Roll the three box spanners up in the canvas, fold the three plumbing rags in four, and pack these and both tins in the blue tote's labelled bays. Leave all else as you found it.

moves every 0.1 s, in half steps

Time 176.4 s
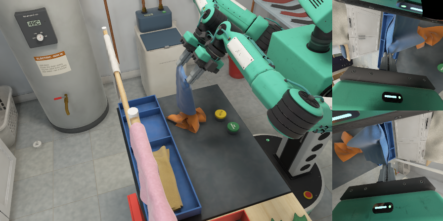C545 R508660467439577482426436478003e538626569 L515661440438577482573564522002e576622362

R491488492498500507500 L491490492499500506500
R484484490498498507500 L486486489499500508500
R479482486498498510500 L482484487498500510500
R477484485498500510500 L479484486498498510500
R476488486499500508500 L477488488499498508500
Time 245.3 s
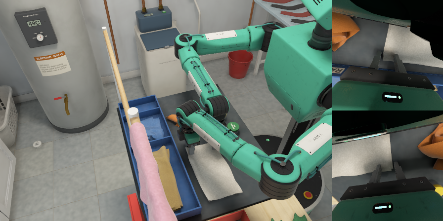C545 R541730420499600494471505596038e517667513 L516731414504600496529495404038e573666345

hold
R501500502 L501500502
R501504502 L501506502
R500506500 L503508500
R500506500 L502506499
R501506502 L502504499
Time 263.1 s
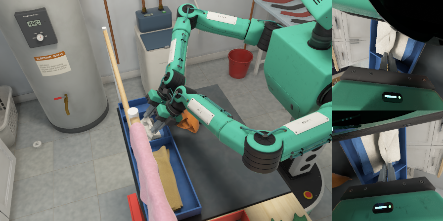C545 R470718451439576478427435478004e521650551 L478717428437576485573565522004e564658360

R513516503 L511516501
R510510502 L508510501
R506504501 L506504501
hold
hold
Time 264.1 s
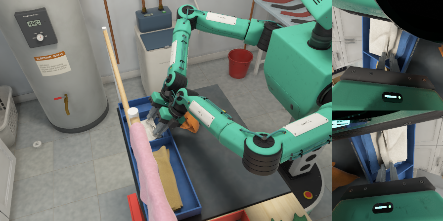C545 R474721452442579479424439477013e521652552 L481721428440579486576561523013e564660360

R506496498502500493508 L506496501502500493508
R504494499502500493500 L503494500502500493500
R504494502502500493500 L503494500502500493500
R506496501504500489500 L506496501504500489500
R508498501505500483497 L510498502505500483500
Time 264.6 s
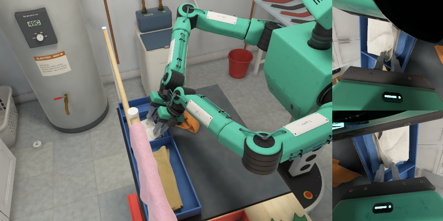C545 R475721453450584481419447475021e521649551 L482720429448585488581553525021e564660360

R511498501505500481496 L513500503505500481500
R514500502505500481500 L513500503505500481496
R515500503506500479500 L514500504506502479500
R515500503506500479500 L515500503506502479500
R514500504506500479500 L514500502506500479500
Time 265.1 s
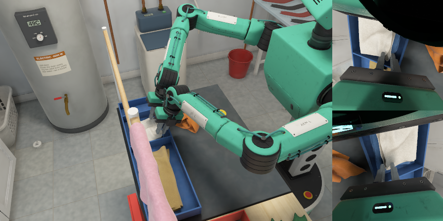C545 R478721453467593486411464473017e521649549 L485721430465593493590536527017e563661361

R515498503506500479495 L515498503505500481495
R515496503506500479500 L515496503505500481500
R515492503505500483504e497496484 L515492503506500482503e495498509
R513482503 L511484501504500492500
R510472502500500503500 L511472501500500503505
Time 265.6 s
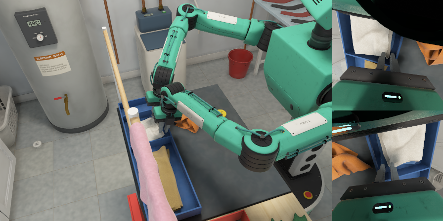C545 R481719454479597490407477472016e521648547 L488719431477597497593523528018e562660363

R510468502498500507503 L511466501498500507500
R508466501498500507506 L508466501498500507503
R506466501499500508500 L506468501498498510500
R506466501498500510500 L506466501496500511503
R506466501497500513500 L506466501496500511500
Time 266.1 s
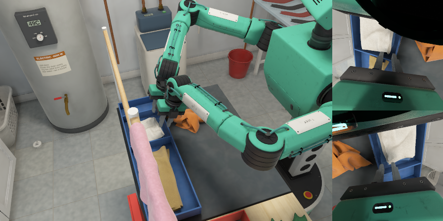C545 R482712455472595488409470472022e522644550 L490711431470595495591530527024e564656361

R506464501496500514505 L506464501497500513500
R504464499496500514500 L506464501497500515500
R504464499496500514500e508480509 L504466499496500514505
R504466499496500514500 L504466499496500514500
R506468501496500514503 L504466499496500514500
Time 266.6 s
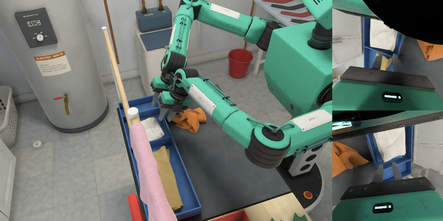C545 R483702455459590484414456474030e525639554 L491701431457590491586544526029e565650359

R504474502496500511500 L506474501496500511500
R503482500498500507500 L503484500498500507500e503486500
L502492499
L502496499
hold
hold
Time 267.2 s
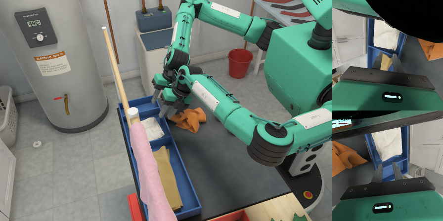C545 R483699455456588483416453474030e526638555 L491699431454588490584547525029e566647359

R506496511 L506498501497502497500
R510496525502500499500 L508500504495508494500
R518494547503502495500 L515502509491514489500
R523494566504502492503 L519502511487520484500
R526494577504500492500e527500563 L520502512483522483500
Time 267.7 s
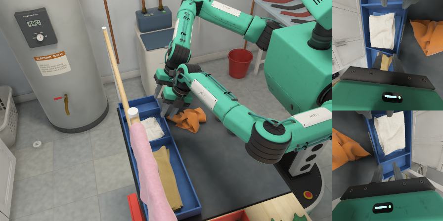C545 R486698462458589484414455474030e529638564 L493699432458590489589543517029e565646361

R527494578504500492500 L521502514483522483500
R527494578505500491500 L520502512485524481500
R527496578505500491500 L520504512485524481500
R527496575505502491500 L520504512483522483500
R529494574505502491500 L521504514483522483500
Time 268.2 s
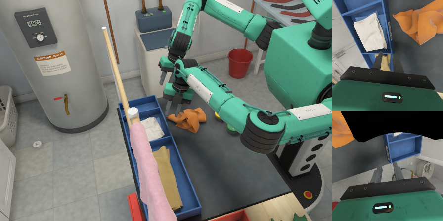C545 R493698486466593488411463473033e538640581 L498701436472594482596526489029e562644368

R532496569505500491500e537506550 L520506515485524481500
R536500561504500492500 L518508516486524480500
R535502546505500493500 L519510518486524480500
R532504533504500492503 L518510519488524479500
R530506525504502492500 L516512520491526479500
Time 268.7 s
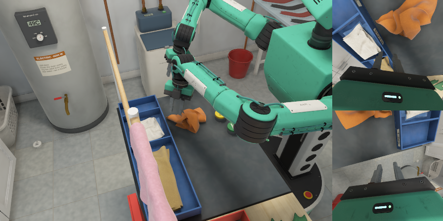C545 R501698501472596491409471472036e547643593 L502703441485595474594505465029e559645377

R533506522504500492500 L516512520491526479500
R535506521502500493500 L516512520491524479500e489504540
R536506522502500493500 L518512522491524479500
R538508521504500492500 L517512525491526479500
R536508520504500492500 L516514523491526479500
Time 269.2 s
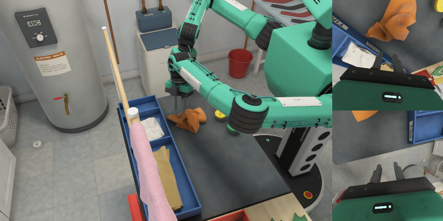C545 R510701507479598494407478472036e552646598 L506707448498595468582483445029e556646387

R536508520502500493500 L515514521491524479500
R536508520501500492500 L516514523491524479500e493502549
R538508521502500490500 L517514525491524479500e494498553
R536506522504500492500 L516512523489524480500
R536506520502500493500 L515514521491526479500e496504552
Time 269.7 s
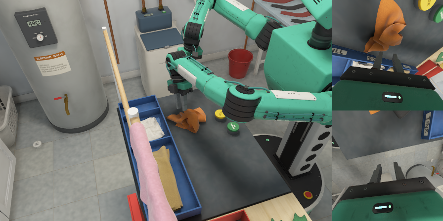C545 R518703512486599495405485471036e556649603 L509710453508591460564465432029e554648399

R536508520502500493500 L515514521491526479500e498496558
R538508521504500492500 L515512521491524479500e500500557
R538508521504500492500 L516512523491524479500e499516552
R536508520502500493500 L516512523491526479500e499522550
R533508519502500493500 L515512521492524481500
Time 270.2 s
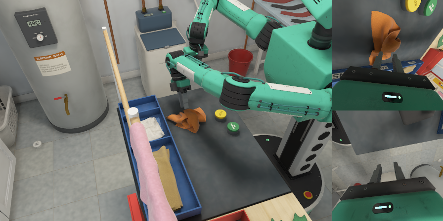C545 R528706519493600498405492471036e562652608 L513715460515584448535446423029e554649412

R527504514502500493500 L510508515493518485500
R519502508 L506504508495512491500
L504502502
hold
R502498499
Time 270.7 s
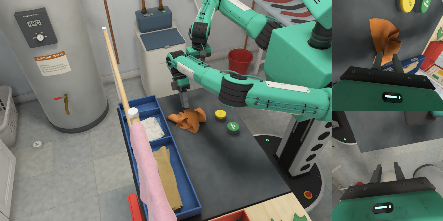C545 R532707521496600499404496471036e564653609 L514716463517581444524441423029e554652417

hold
hold
L503500497
L505504493
L505510491
L506514488
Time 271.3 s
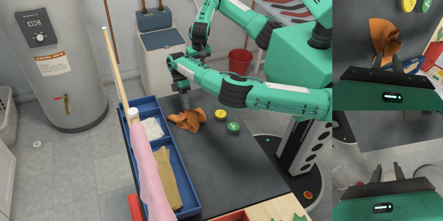C545 R532707521496600499404496471036e564654609 L514718462517581444524441423029e554652416

L506516488
L506514488
L506514488
L506514488
L505510491
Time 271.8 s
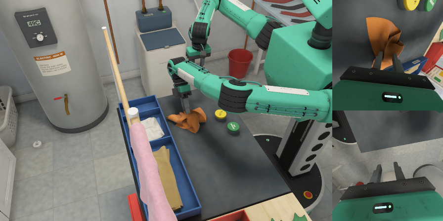C545 R532707521496600499404496471036e564654609 L515723459517581444524441423029e554654413

L504506492
L502504496
hold
L503498500
hold
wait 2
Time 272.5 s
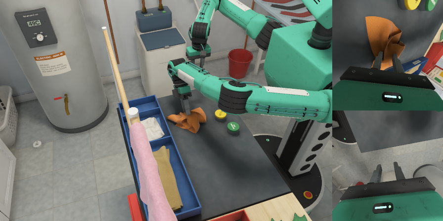C545 R532707521496600499404496471036e564654609 L515723458517581444524441423029e553655412

L503498497500500500495
L503496497500500500490
L502496496
L502496496500500500495
L505496496
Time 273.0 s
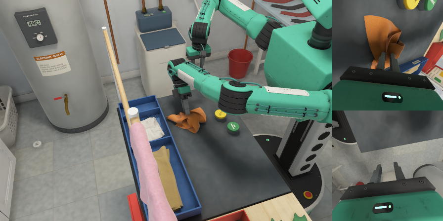C545 R532707521496600499404496471036e564654609 L515723458517581444524441423014e553655412

L505496496500500500496
hold
L503498497500500500497
L503496497
L502496496500500500495
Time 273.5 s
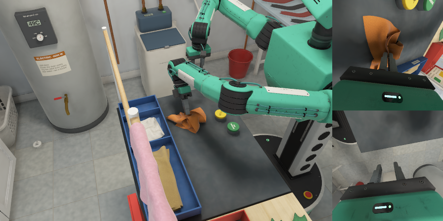C545 R532707521496600499404496471036e564654609 L516723457517581444523441423002e553654411

L503496495
hold
hold
hold
hold
R503498497 L503492497503498503500e502490499
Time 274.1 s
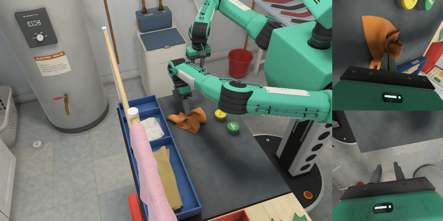C545 R532707521496600499404496471036e564654609 L516722457517581444524441423002e553654411

R502498496 L505486496505494506500
R501498492 L508474494508488509500
R500500487 L512466493508482514500
R501502482e483486485 L512462490511480517500
R501502479e482486487 L514464486513480516500
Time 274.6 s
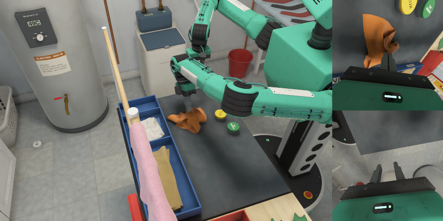C545 R531708518496600499404496471036e562652607 L518715455514587452540451423002e554648403

R500500477500498500500e480486485 L514474486511478514500
R501502476500496500500 L513482487508478514500
R500502474500494500500 L511486488508478514500
R500502472500494500500 L511488488508476514500
R502502470500494500500 L513490487510476512500
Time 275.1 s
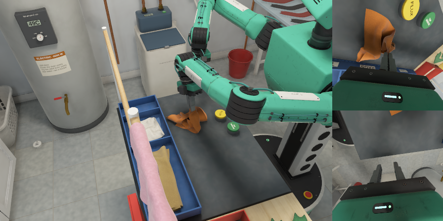C545 R531709511496600499406496467036e556649602 L521711452511592463561464430002e556644392

R502502468500494500500 L513490487510476512500
R502502468500494500500 L513488484508476514500e509486467
R502504468500494500500 L513488484507478512500
R502504468 L513488484508478514500
R502502468500496503500 L513490484510476512500
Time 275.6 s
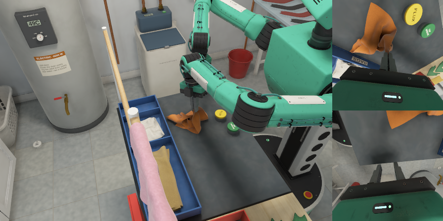C545 R531710503497600499407496463036e548646595 L524709448506596472579478442002e559641382

R500502469500494503500 L512490483510476512500
R502504468500494500500 L513490484507476512500
R502504468500494500500e475488469 L513492484508476514500
R502504468500494500500e476484468 L513492484508478514500
R502504468500494500500e476490468 L512492483508478514500
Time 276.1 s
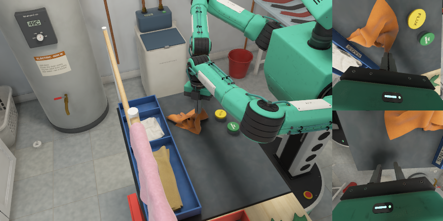C545 R531711494496600499410496457036e542643587 L526707444499598481591493460002e562639372

R502506468500494500500 L513494484508476514500
R502508470 L513496484509476511500
R502508470500496500500 L512496483508476509500e515494470
R503510472500496503500 L513496482508474509500e516492472
R503510472500496503500 L515498483508474507500
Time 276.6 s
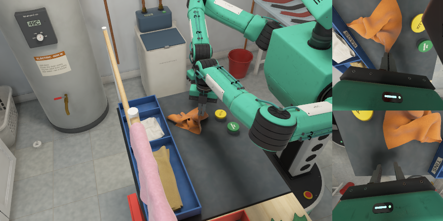C545 R531714487495600499411495454036e536642579 L529706440493599487598504482002e567637363

R503512472 L515500483508474507500
R503512472500496500500 L515500483508474507500
R503514472 L515500483508474509500
R503512472498496501500 L515500483508474509500
R503512475 L513502482506474508500
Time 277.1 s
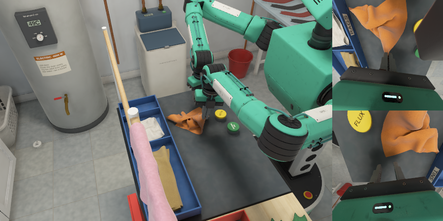C545 R531718480495600498413495451036e531643572 L533707436488599492599512506002e571637356

R503514475501498502500 L515502483508474507500
R503514475501498502500 L513502482508474507500
R504512473498496501500 L513502482506476508500e517496476
R504508479 L510502487505482506500
R503506487 L508500494504488505500
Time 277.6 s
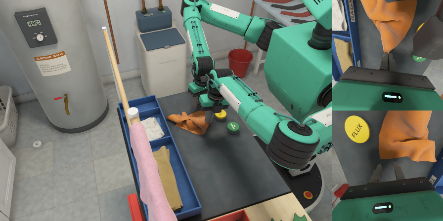C545 R531722473495600498414494449036e528644565 L535708432484599495595517527002e575636350

hold
R502500499501500502500
hold
hold
R506500498500502500500
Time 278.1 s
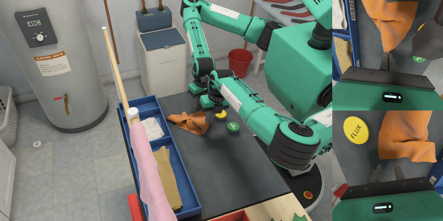C545 R531722473494600498414494449036e527644564 L535708432483598495594517528002e575637349

R509504495499506498500
R512510490499510498500e494498487
R514512489500514500500
R516514487500516500500
R515516490500516500500
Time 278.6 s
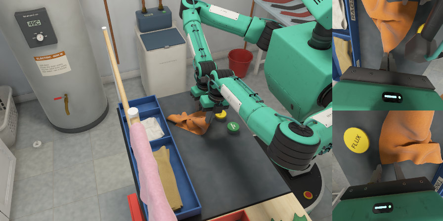C545 R534725471495600498409495459036e526644560 L535708432483598495594517528002e575637349

R512518493500510500500
R509518495
R506516498500502500500
R502512499
hold
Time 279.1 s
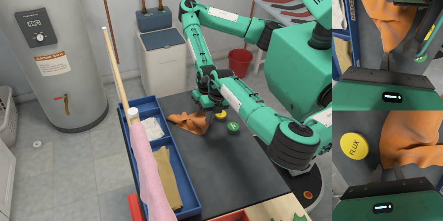C545 R535730470495600499407495463036e524647558 L535708432483598495594517528002e575637349

hold
hold
R503500500
R503506500
R502508499
R502506499
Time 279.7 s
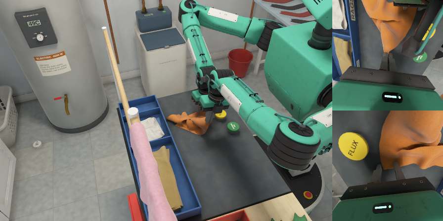C545 R535731470495600499407495463036e524647558 L536708432483598495594517528002e575637349

R502504499500500500497
hold
hold
hold
R499502498498500501496
R496502498
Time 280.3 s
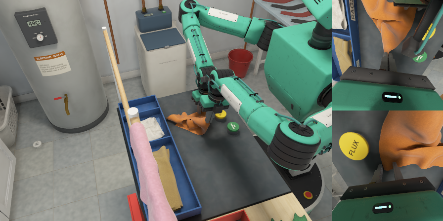C545 R536731470496600499407496462030e524648558 L536708432483598495594517528002e575637349

R496502498498500501496
R496502498
R496502498501502502496
R496502498
R497502497500500500496
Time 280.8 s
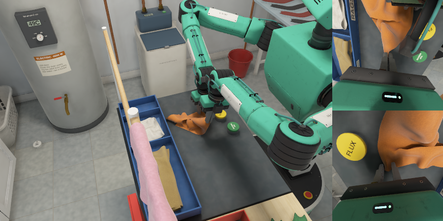C545 R535731469496600499407495463023e524648558 L536708432483598495594517528002e575637349

R497504497
R499502498500500500496
R497502500
R497502500500500500496
hold
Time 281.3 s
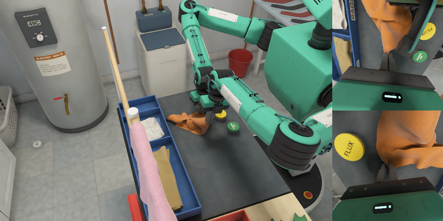C545 R533731469496600498407495463010e524648558 L536708432483598495594517528002e575637349

R499504498500500500497
hold
R499504498501500502497
R497502500
R496502498
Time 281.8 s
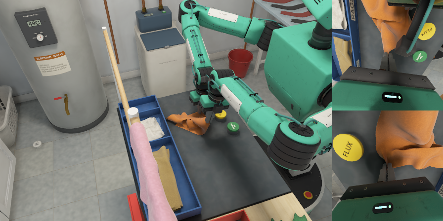C545 R533731469495600498407495463002e524648557 L536708432483598495594517528002e575637349

hold
R499504498
hold
R500502500
hold
hold
R503502500
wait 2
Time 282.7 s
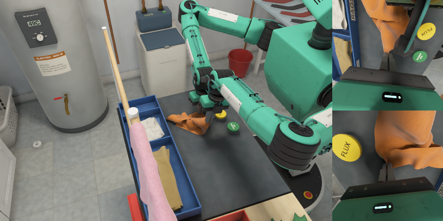C545 R532731468495600498407495463002e524648557 L536708432483598495594517528002e575637349

R502494499 L503496497
R500480500498502501500 L506492495500500503500
R499458498497504505500 L508484491
R497438500498504510500 L511478488498500504500
R496430498498504510500 L511472486
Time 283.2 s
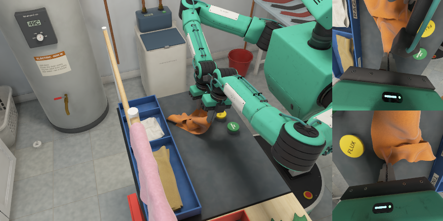C545 R531721468490599497407490465002e525644559 L537705430481598494594520528002e577635347

R495430497498504510500e513460510 L510466484498498504500
R493430498497504513500 L510464484498500507500
R493430498494504515500 L509464485497500513500
R493430498493504516500 L506462485496500514500
R492430496495504517500 L506458485496500514500e522472492
